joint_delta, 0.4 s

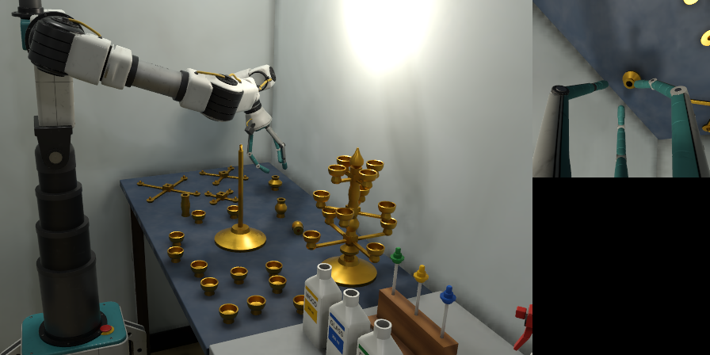R joints 71 9 -79 68 -134 81 129, 675 60 85, 39 -7 -92, -31 93 -21, 57, tips 0 -35 200, 30 18 199, -31 18 199. Torso joints 372. Base. Camera -6 -1597 719, 34 87 -35, 93 -35 2

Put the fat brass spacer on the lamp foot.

R497499499496495492502501t500500500i500500500m500500500 B500500500
